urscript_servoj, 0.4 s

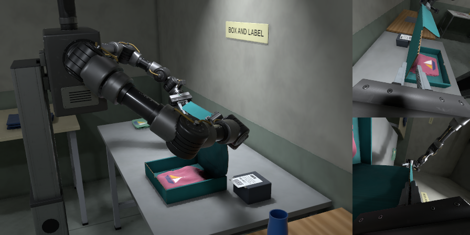R joints 46 38 -60 79 -37 49 -81, 541 -110 320, -2 100 0, -46 -1 89, 3. L joints 76 47 -110 81 -15 40 49, 570 206 260, 6 -87 -50, -100 -2 -7, 25. Torso joints 933. Base. Camera -38 -1381 781, 31 90 -30, 94 -34 -4
servoj([0.8041, 0.6694, -1.0513, 1.3737, -0.6426, 0.8500, -1.4091]) # right
rq_move(248) # right
servoj([1.3285, 0.8144, -1.9137, 1.4071, -0.2640, 0.6948, 0.8468]) # left
rq_move(197) # left
set_torso([0.933])
set_base([0.000, 0.000, 0.0000])

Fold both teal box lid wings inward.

servoj([0.8036, 0.6702, -1.0518, 1.3752, -0.6397, 0.8486, -1.4149]) # right
rq_move(244) # right
servoj([1.3021, 0.7888, -1.9168, 1.4199, -0.2130, 0.6284, 0.8398]) # left
rq_move(204) # left
set_base([0.000, 0.000, -0.0001])
